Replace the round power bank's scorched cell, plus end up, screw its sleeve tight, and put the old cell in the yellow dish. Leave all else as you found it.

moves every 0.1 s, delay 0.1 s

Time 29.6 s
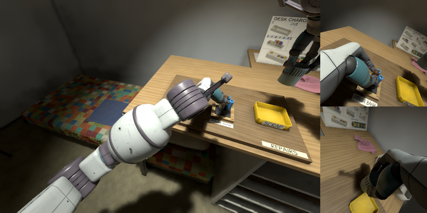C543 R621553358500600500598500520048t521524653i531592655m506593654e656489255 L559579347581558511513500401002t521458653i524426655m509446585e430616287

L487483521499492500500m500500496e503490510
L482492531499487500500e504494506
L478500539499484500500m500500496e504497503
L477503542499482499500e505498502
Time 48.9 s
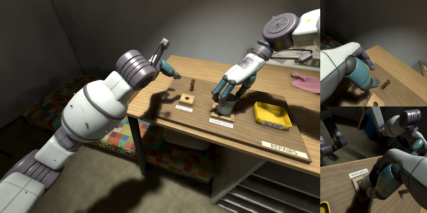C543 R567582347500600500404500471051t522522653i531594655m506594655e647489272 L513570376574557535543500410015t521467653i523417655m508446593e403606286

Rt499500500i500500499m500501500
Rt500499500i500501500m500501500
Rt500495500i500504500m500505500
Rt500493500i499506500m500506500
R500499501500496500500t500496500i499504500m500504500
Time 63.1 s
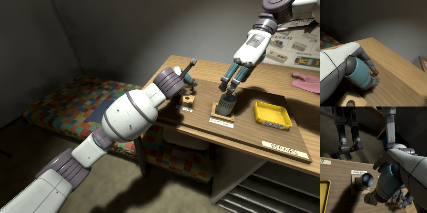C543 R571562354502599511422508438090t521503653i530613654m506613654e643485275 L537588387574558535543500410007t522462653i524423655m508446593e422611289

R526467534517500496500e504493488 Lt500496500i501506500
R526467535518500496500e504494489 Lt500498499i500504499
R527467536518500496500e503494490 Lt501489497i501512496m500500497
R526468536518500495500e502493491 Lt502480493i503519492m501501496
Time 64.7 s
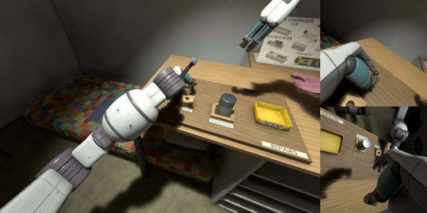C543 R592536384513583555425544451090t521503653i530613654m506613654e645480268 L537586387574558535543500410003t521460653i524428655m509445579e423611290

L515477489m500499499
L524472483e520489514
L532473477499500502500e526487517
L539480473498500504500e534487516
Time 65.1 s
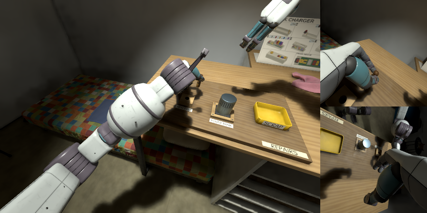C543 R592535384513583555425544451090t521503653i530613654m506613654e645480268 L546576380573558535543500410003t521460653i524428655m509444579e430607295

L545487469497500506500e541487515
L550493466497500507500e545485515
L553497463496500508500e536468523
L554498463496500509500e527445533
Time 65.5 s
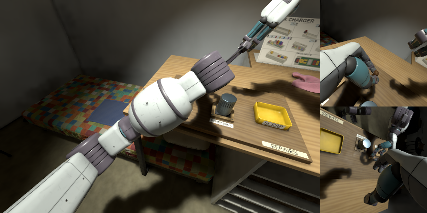C543 R592535384513583555425544451090t521503653i530613654m506613654e644480268 L566573366568566532543500410003t521460653i524428655m509444579e447599302

L552497463496500509500e524428537
L552499463495501509500e530422533
L551500464495501509500e535422526
L548502467496501507500e539429517
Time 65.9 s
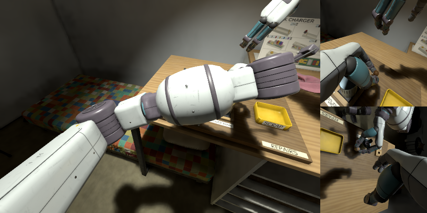C543 R592535384513583555425544451090t521503653i530613654m506613654e645480268 L588573351559575529543501410003t521460653i524428655m509444579e459569315

L542505470497500505500e537440509
L535507474498500503500e533451503
L527507480e526463500
L518506486499501501500e517477499
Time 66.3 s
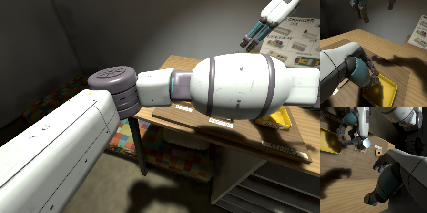C543 R592536384513583555425544451090t521503653i530613654m506613654e644480268 L603576340555579528544501410003t521460653i524428655m509444579e473548317

L511504492e510488499
Le504495500
hold
hold
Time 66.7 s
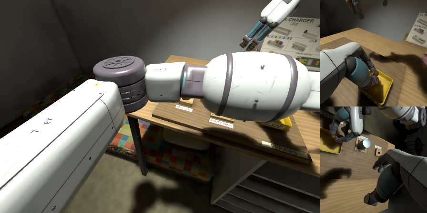C543 R592535384513583555425544451090t521503653i530613654m506613654e645480268 L606576338555579527543501410003t521460653i524428655m509444579e476544317

hold
hold
L500506499
L500512499499500500500
L500520500e499509499
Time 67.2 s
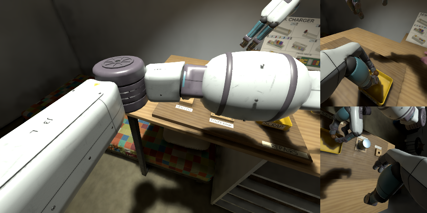C543 R592535384513583555425544451090t521503653i530613654m506613654e645480268 L606578338555579527543500410003t521460653i524428655m509444579e476546317

L501522501e499509499
L505520502e503509498
L509515504e506507498
L513511506
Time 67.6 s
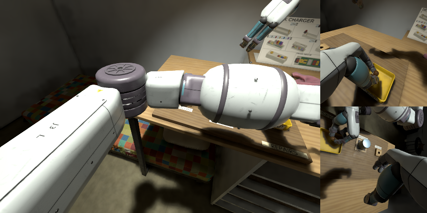C543 R592536384513583555425544451090t521503653i530613654m506613654e645480268 L607586338555579526543500410003t521460653i524428655m509444579e477550316

L514512507
L514515508
L513516507
L509513505
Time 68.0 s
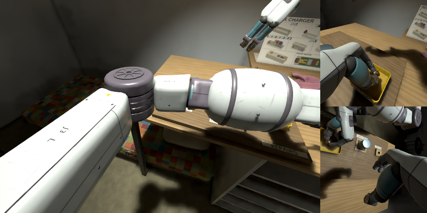C543 R592535384513583555425544451090t521503653i530613654m506613654e645480268 L613590341555579526543500410003t522459653i524428655m509444579e482552314

L506509503t503483495i503516495
L503505501t501494499i501505499
L501503500t499508502i499491502m500500502e500508498
Lt498512502i497487502m500501507e498507499
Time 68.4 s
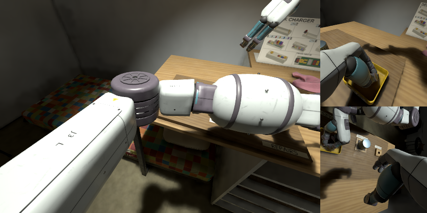C543 R592535384513583555425544451090t521503653i530613654m506613654e645480268 L615593342555579526543500410000t523452651i526434653m509444579e484554314

Lt498511501i498489501
Lt499507500i499493500m500501504
Lt500507500i499493500m500501504
Lt500506500i499493500m500501504
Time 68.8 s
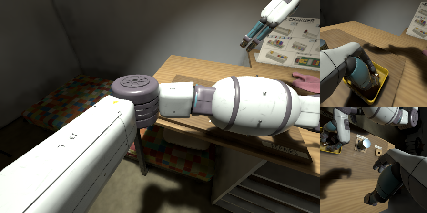C543 R592535384513583555425544451090t521503653i530613654m506613654e645480268 L615594342555579526543500410011t521465653i523421654m509446585e484555313

Lt500504500m500500506
Lm500500503
Lm500499503
hold
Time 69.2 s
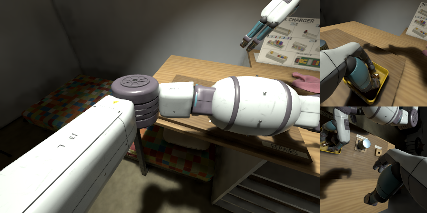C543 R592535384513583555425544451090t521503653i530613654m506613654e645480268 L615594342555579526543500410019t521469653i523415654m509446592e484555313

hold
L499496500
L499491500
L497483499
L496475498t500503500i499497500
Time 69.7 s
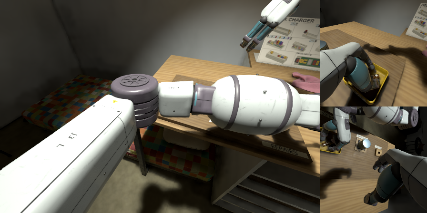C543 R592535384513583555425544451090t521503653i530613654m506613654e645480268 L615592342555579526543500410019t521469653i523415654m509446593e483554314

L494465497t500506501i499493500e495482504
L493458496t500509501i499491500e494465506
L490452497t500510500i499490500e493450506
L488450497500500500500e489441505
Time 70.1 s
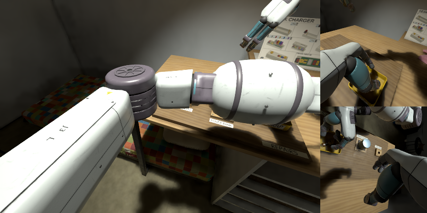C543 R592535384513583555425544451090t521503653i530613654m506613654e645480268 L612577341555579526543500410030t521477653i522407655m509446593e481541316

L482454500501500497500t500504500
L474464505503500495500
L463476514504500491500
L455485519505500488500
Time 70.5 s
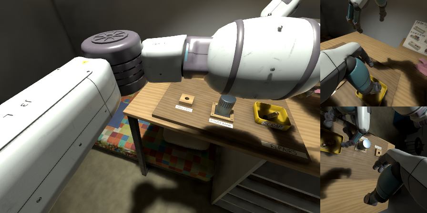C543 R592536384512583555425544451090t521503653i530613654m506613654e644480268 L603559342559575529543500410038t521482653i521402655m509446593e468532319

L452491521506500487500e437517507
L455492519506500488500e442515503
L466494515504500490500e455512500
L478496510503500493500
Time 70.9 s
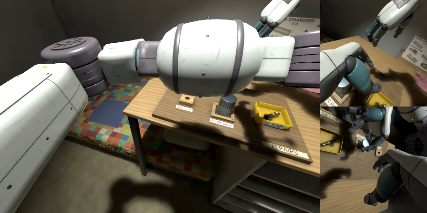C543 R592535384512583555425544451090t521503653i530613654m506613654e645480268 L585554350571561534543500410038t521482653i521402655m509446593e446537320

L490500505
hold
L500500500
hold
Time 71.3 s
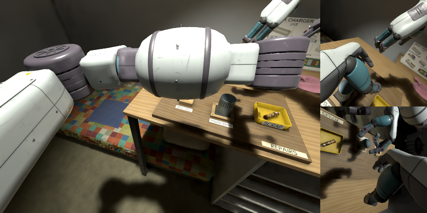C543 R592536384513583555425544451090t521503653i530613654m506613654e645480268 L581554352574558535543500410038t521482653i521402655m509446593e441539320

hold
hold
hold
hold
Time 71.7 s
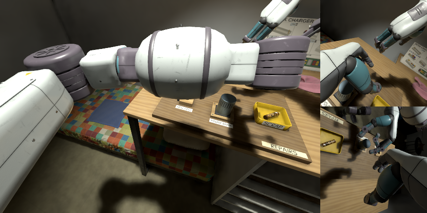C543 R592536384513583555425544451090t521503653i530613654m506613654e645480268 L581553352574558535543500410038t521482653i521402655m509446593e442539320

hold
hold
hold
hold
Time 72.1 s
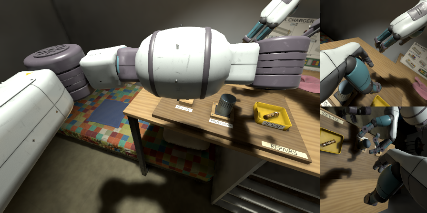C543 R592536384513583555425544451090t521503653i530613654m506613654e645480268 L581554352574558535543500410038t521482653i521402655m509446593e442539320

hold
hold
hold
hold
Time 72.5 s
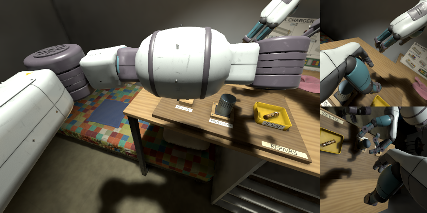C543 R592536384513583555425544451090t521503653i530613654m506613654e645480268 L581554352574558535543500410038t521482653i521402655m509446593e442539320

done
